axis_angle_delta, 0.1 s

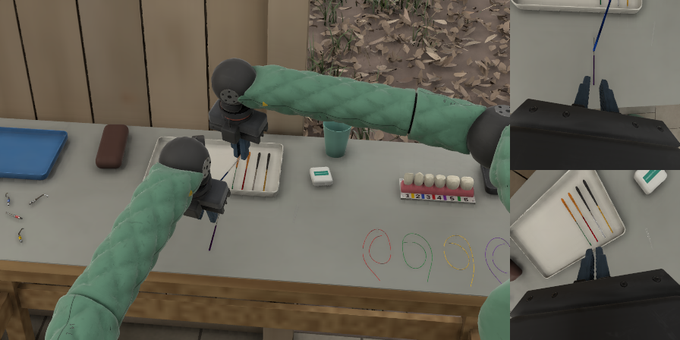R 919 -489 113, 12 -23 -97, -97 -25 -6, 6. L 855 -310 90, 17 -40 -90, -93 -36 -2, 18. Camera 27 538 1069, 51 -62 -59, -77 -64 0

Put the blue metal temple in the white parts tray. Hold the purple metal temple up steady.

right position: 4.3 -3.4 -1.7; rotation: -0.03 0.14 0.99 8.1; gripper: 0.0
left position: 0.9 -2.0 -3.3; rotation: 0.17 0.16 0.97 8.2
